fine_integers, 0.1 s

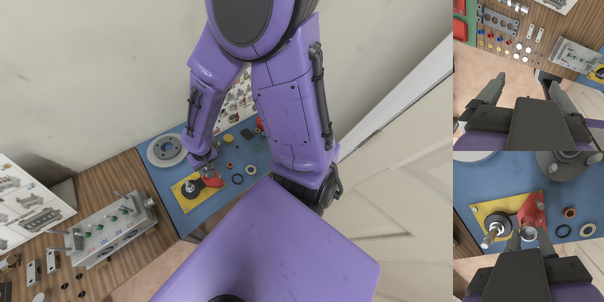R 353 -192 107, 0 -1 -100, -16 -99 1, 37. L 421 430 378, 0 0 -100, 0 -100 0, 94. Base. Head -46 56. Camera 100 -50 659, 39 -40 -83, -72 -70 0
35303,-19188,10659,31244,-2583,-9,3689,42060,42992,37848,-31410,12,-9,9400,0,0,0,-7998,9816

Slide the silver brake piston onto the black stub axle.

35381,-19121,7949,31309,-2582,45,48,42037,42915,37896,-31410,9,-14,9400,1,0,-1,-7979,9808
